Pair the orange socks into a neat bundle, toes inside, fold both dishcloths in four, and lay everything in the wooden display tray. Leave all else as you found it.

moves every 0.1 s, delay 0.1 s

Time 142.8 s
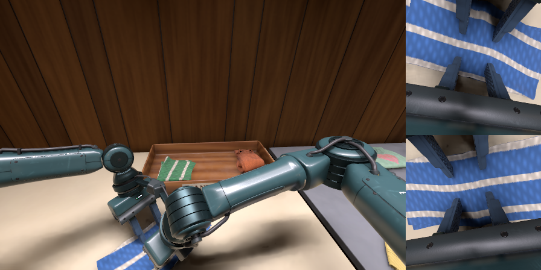C528 R477606307469592525563500578041e566549317 L467606315530592476437500422041e390540286

L500505500
R499504500500500500494 L499505499500500500494
R500504500 L500504499
R501504501499500500490 L500504500500500500490
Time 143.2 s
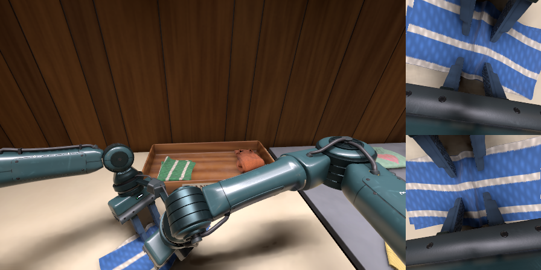C528 R477606307469592525562499578033e566549317 L467606315530592476437500422033e390541287

R500504500499500500490 L500505500500500500490
R500504499499500499490 L499505499500500500490
R500504500 L499505499
R501505502500500499492 L500505500499500500492
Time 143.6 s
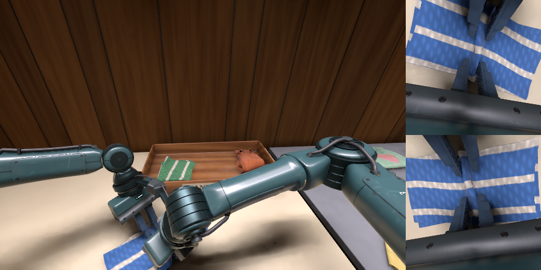C528 R477606307469592525562500578015e566549317 L467606315530592476437501422015e390541286

R501504501500501500492 L500505500499500500492
R500504500
R501505500
R501505501 L500504500
hold
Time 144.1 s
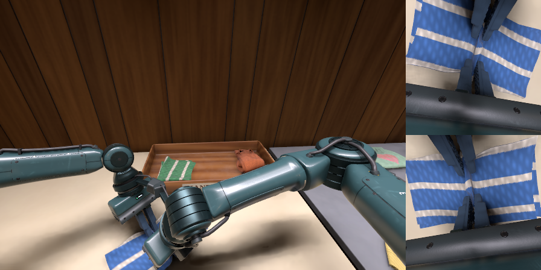C528 R477606308469592525563500578006e566549317 L467606315530592476437500422007e390541286

R502505501 L500505501
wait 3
R501504501499500498500 L500504500
R501503501498500498500 L500503500
R501501501 L500501500
R502498501 L500498500
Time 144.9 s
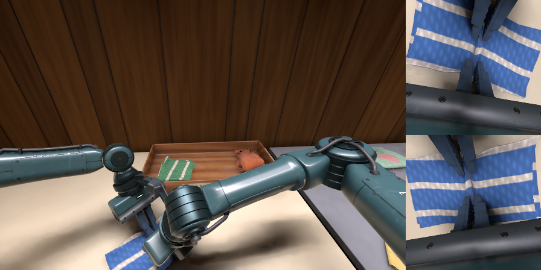C528 R477606307470592524562500578006e566549317 L468606315530592476437500422007e391541287

R501494501500500499495 L500494500
R500492500 L500492500500500500495
R500494500 L500494501
hold
